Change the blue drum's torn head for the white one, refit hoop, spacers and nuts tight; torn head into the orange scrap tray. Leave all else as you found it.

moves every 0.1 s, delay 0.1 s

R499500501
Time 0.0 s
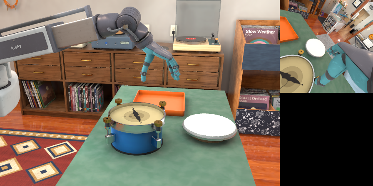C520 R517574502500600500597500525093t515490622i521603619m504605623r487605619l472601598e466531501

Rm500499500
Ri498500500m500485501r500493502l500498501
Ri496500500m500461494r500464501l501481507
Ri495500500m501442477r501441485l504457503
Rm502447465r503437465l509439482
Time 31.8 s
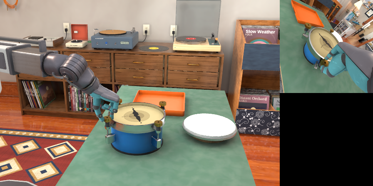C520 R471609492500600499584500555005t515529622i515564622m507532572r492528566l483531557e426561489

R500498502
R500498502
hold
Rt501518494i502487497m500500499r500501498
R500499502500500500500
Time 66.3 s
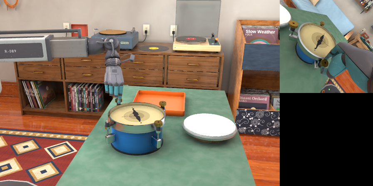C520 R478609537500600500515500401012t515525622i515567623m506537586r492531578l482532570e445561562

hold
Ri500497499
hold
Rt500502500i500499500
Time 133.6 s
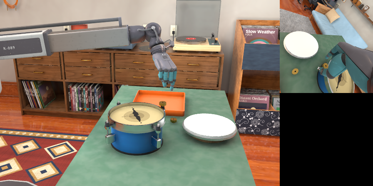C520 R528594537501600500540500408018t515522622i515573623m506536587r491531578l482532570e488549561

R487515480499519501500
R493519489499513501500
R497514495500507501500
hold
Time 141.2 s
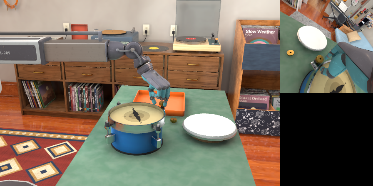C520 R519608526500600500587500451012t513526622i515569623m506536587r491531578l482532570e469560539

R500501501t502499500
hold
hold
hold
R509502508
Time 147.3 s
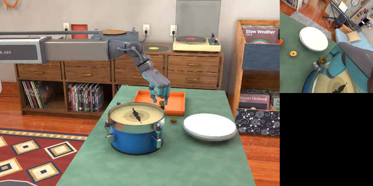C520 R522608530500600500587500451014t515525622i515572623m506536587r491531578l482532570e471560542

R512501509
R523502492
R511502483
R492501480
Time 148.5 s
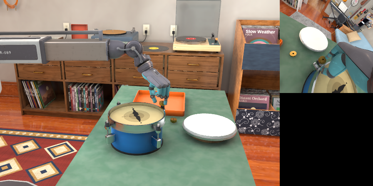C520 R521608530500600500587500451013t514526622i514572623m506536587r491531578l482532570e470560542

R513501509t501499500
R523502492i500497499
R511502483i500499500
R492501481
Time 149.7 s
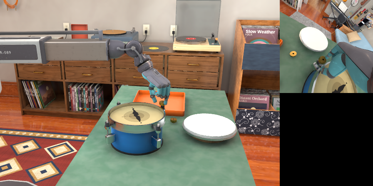C520 R522607530500600500587500451013t513526622i515572623m506536587r491531578l482532570e470560542

Rt501499500
R500501500i500498500
hold
hold
hold
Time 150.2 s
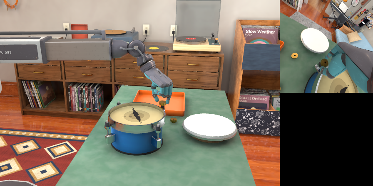C520 R523608531500600500587500451014t515525622i515571623m506536587r491531578l482532570e472560543

R499501500
Ri500498500
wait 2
Ri500497500
R501503499
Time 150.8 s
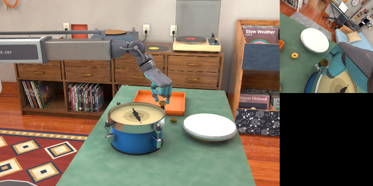C520 R523607531500600500587500451014t515525622i515571623m506536587r491531578l482532570e472560543

R503505496i500497500
R503505496500509500500
R501503498500525500500
R500502500500537500500i500501500
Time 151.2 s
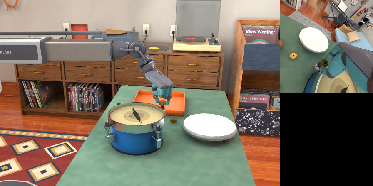C520 R524609530500600500585500447013t515525622i515569623m506536587r491531578l482532570e473561543

R501501500499541500500
R501501499499541501500
R500501500499541501500i500501500
R500500500499532500500
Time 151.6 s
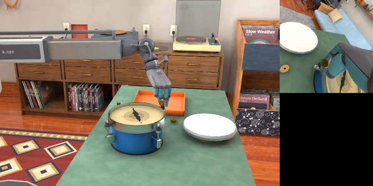C520 R524609529500600501543501410013t515525622i515569623m506536587r491531578l482532570e483561553

R500500501499516500500t500501500
R500501500
hold
Rt500503500i501494499
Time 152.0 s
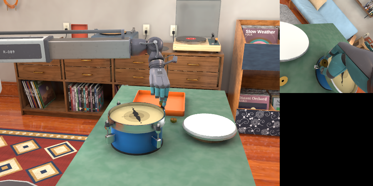C520 R523609530501600500515500401013t515525622i515570623m506536587r491531578l482532570e490561556

Rt500505500i501493499
Rt500502500
Ri499502500
Rt500507498i500497500m500499498r500500498l501500500
Rt501513496i501491498m500498496r501499496l501500497
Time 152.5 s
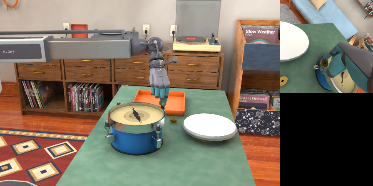C520 R523609530500600500515500401011t515526622i515566622m506536587r491531578l482532570e490561556

Rt501513496i502489498m500498496l502499496
Rt501508498i501495499m500498496r500499496
R500501500500488500500m501498496r500499496l502500496
R501501500501466500500m501498496r500499496l501499496
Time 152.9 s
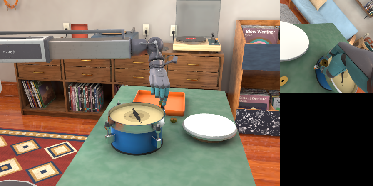C520 R523609530500600500515500401007t515527622i516565622m506534583r492530575l483531566e490561556

R501501500501451500500i501494499m500499496r500499496
R501501500500446500500t501510497i501492498m500499496r500499496l501499496
R501501500501444499500t500511497i501491498m500499496r500499496
R500501501501444499500t500513496i501489498m500499496r500499496
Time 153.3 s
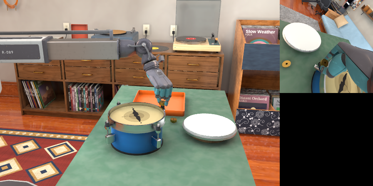C520 R524609530499600500570501428007t516527622i516565622m507533578r492529571l484530561e477561548

R500501501501445499500t501514496i502488498m500499496r500499496l500501498
R501501500501445499500i502487497m500499496r500500496
R501500500502444499500t501514496i502485497m500500497r500500496
R501501500502444499500m500500497l500501499
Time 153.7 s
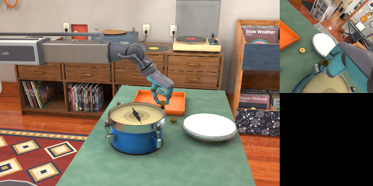C520 R524609530499600499600501501005t515528622i515565623m507532573r492528567l484530558e472561530

R500500501502444500500
R500500501501444500500m500501498r500500497
R500499500502456500500
R500497500502478500500
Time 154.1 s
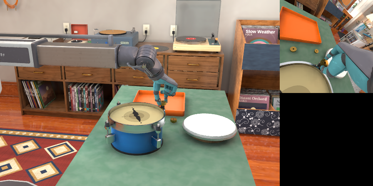C520 R524609530500600498568502574005t515528622i515564622m507532570r492528565l483531556e483561514

hold
hold
hold
R500500500t500508498i501494499r500500499
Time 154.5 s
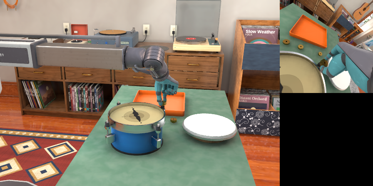C520 R524609530500600500552500585006t516527622i515564622m507533570r492528564l483531556e488561511

R500501500t499500500i500501500r500500501
R500501500t500499500r499500500
R500501500500503500500r500500499
R500502500499522501500t500499500i499500500r500500499
R500502500499543501500t500499500i500501500
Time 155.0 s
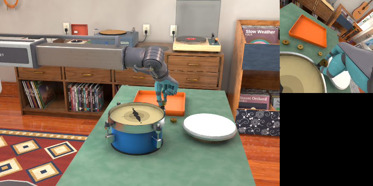C520 R524609530500600500557501582009t516526622i515566623m507533570r492528565l483531556e487561511

R500501500500554500500t500496499i500504500
R500501499499556499500t500496500
R500501500499556499500t500498500
R500501500499556499500i500503500m500500505r500500503l500500505
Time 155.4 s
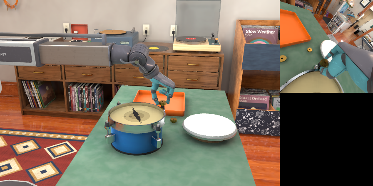C520 R524609530498600500598501519013t515523622i515569623m507533570r492528565l483531556e474561523

R500501500499556500500t500501500i500502500m500501506l499500506
R500501500498552500500t500501500m499502511r499502509
R501501499498533499500m500501506r499501506l500501508
R501501500498513499500l500500505
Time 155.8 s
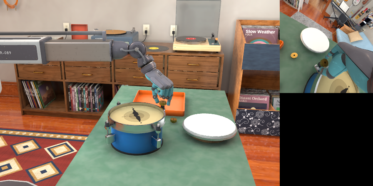C520 R524609530500600501584501446015t515523622i515572623m507534578r492529571l482531562e473561541

Rm500501506r500502505l500501506
Rt500502500i500501500m499503507r500502504l500501505
Rt500505500i500498500l500501505
hold
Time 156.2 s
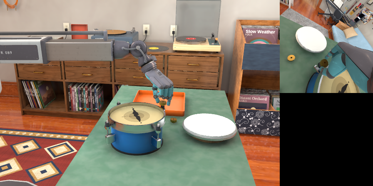C520 R524609530500600500582500442015t516524622i515572623m506535585r492531577l482532569e474561544

Rt500505500
Rt499500500i500497500m500500501
hold
Ri500497500
Ri500497500
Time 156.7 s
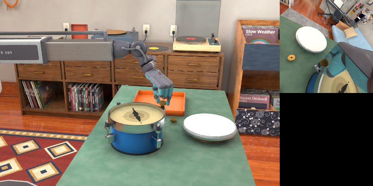C520 R524609530500600500582500442012t515526622i516568623m506537587r491532578l482532570e474561544

Ri500497500
Ri500496500
Ri500495499
Rt500505499i500497500
Rt501511497i501492498m500499497r500499497l501500498
Rt501516495i502486497m501498496r500499496l501499496
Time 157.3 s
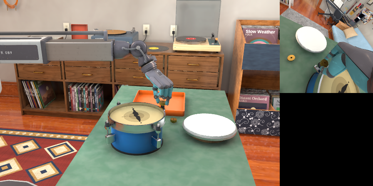C520 R524609530500600500582500442010t515526622i515565623m506537587r491532578l482532570e474561544

R500501500500496500500t501516495i502485497m501498496l502499496
R500501500501477501500m500498496r500499496l502499496
R500501500501457501500m500498496r500499496l502500496
R500501500501447500500m500498496r500499496l501499496
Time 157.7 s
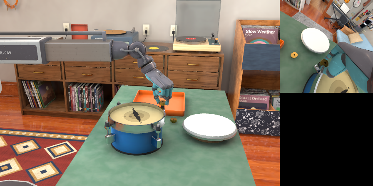C520 R524609530499600500592501462006t515528622i515564622m507534582r492530574l483531565e473561541

R500501501501444499500m500499496r500499496l501499496
R500501501501443499500m500499496r500499496l500499496
R500500500501443499500m500499496r500499496
R500500500501444500500m500499496r500499496l500500498
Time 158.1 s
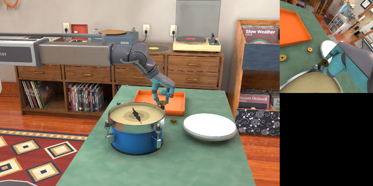C520 R524609530499600499591501541006t515528622i516564622m507533577r492529570l484530560e474561523

R500499500502448500500m500499496r500499496l501501498
R500498500502466500500
R500497499501487500500m500500497r500500496l500501499
hold
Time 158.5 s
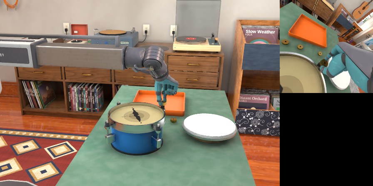C520 R524609530500600499553501585005t515527622i516563622m507532573r492528566l484531557e487561511

hold
R500500500t501512497i502490498m500500498
R500501500t500504499i500497499m501500500r499500500
Rt500499500i500501500m500500501r500500501
R500501500500504500500
R500501500500522500500t500499500
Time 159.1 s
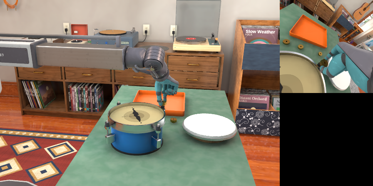C520 R524609530500600499552501585007t515527622i515565622m507532572r492528565l483531557e488561511

R500502500500543501500t500499500i500501500
R499501500499553501500t500497500i499503501
R500501499499555500500t500496500i499507501m500501503r500500503l500500502
R500501500499556499500i500506501m500502507r499501506l500499506
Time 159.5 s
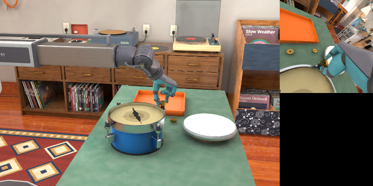C520 R524609530498600500588502548010t515525622i515567623m507532573r492528566l483531557e477560519

R500502500499556499500t500499500i500503500m500501506l499501510
R500501500498555499500t500502500m500500507l500501509
R500501499498555500500i500499500m500501506r500501503l500501506
R500501500498556500500r500501503l500501505
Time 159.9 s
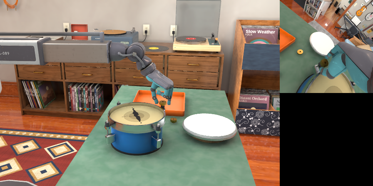C520 R524609530499600501595501470015t515522622i515572623m507533579r491529573l482531565e471561537

R501501500498556500500r500501503
R500501500498556500500m499501503r500501503
R500501500498552501500m499502503l500501502
R500501500499533501500
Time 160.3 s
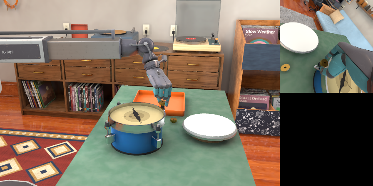C520 R523609530501600501543501410014t515524622i515571623m507534584r491531577l482532569e483561553

R501501500499513501500
hold
R500502500t500502500i500495500
Rt500506500i501491499
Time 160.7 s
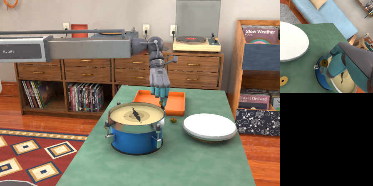C520 R524608530500600500515500401015t515524622i515571623m506536587r492531578l482532570e490561556

hold
Rt499505499
Rt500504499i500498500
Rt501509497i501492499m501499497r500499497l501500498
Rt501515495i501486497m501498496r500499496l502499496
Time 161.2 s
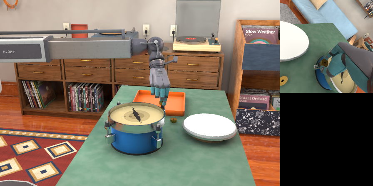C520 R523609530500600500515500401009t515527622i516565623m506536587r492531578l482532570e490561556

Ri502485497m500498496r500499496
R500501500500496500500t501517495i502484496m500498496r500499496l502499496
R500501500500478500500m500498496r500499496l501499496
R501501500501457500500m500499496r500499496
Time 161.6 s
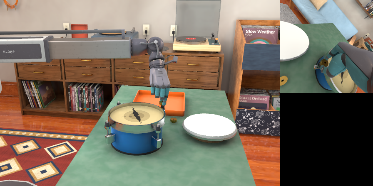C520 R523609530500600500517500402006t515528622i515564622m506534582r492530574l483531566e490561556

R500501500501447500500m500499496r500499496l501499496
R500501500501445499500m500499496r500499496l501500496
R500501500501445499500m500499496r500499496
R500501501501444499500m500499496r500499496l500500498
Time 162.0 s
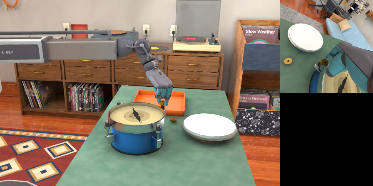C520 R524609530499600500577501436005t516529622i515564623m507533577r492529570l484530561e475561546

R501501501501444499500m500499496r500499496l500500498
R501501501501444499500
R500501501502445499500m500500497r500500497
R500501501502444500500
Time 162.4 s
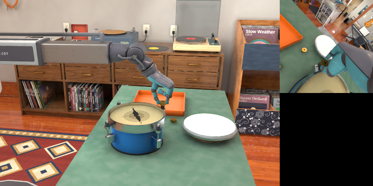C520 R524609530499600498599502512004t515529622i515564623m507532573r492528566l483530558e472560528

R501500501502444500500
R501499500502448500500m500501498r500501498l500501500
R500498500502467500500
R500497501501487500500
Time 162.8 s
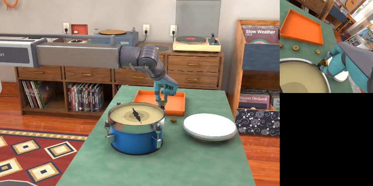C520 R524609530500600499561501579005t516529622i515564622m507532571r492528565l483530557e485560513

hold
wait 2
R500500500t500509498i501492499
R500501500t500501500i500501500r500500501
R500501500t500499500r500499500
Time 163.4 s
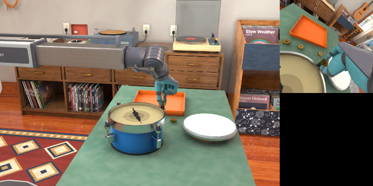C520 R524608530500600499552501585005t516528623i515564623m507533570r492529564l483531557e488560511

R500501500500504500500i500501500r500500499
R500502500500522501500t500499499i500501500r500500499
R500502500500543501500i500501500
R500502500499553500500t500495499i500505500m500500501r500500501
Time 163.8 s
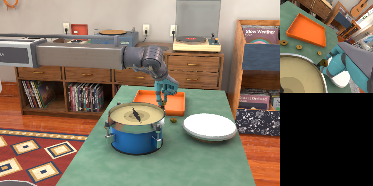C520 R524609530499600499563501578008t516526623i515566623m507533570r492528565l483531557e485561512

R500501499499555499500i500506500m500502505r500500504l499501504
R500501500499556499500t500498500i500505500m500501510r499502509l500500506
R500501500499556500500t499501500i499502500m500502512l500500510
R500501500499555500500m500501507r499502508l500501507
